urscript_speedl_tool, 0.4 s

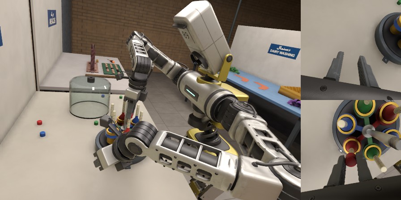R -26 357 673, -9 100 1, 24 1 97, 22. L -77 400 440, -47 77 44, 69 0 72, 30. Base. Camera 571, 6 39 92, 99 -16 0

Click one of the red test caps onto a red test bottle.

speedl(in_tool([0.004, 0.000, -0.055, 0.00, 0.00, 0.00]), a=5) # right
rq_move(255) # right
speedl(in_tool([0.000, 0.000, 0.000, 0.00, 0.00, 0.00]), a=5) # left
rq_move(186) # left
set_base([0.000, 0.000, 0.000])
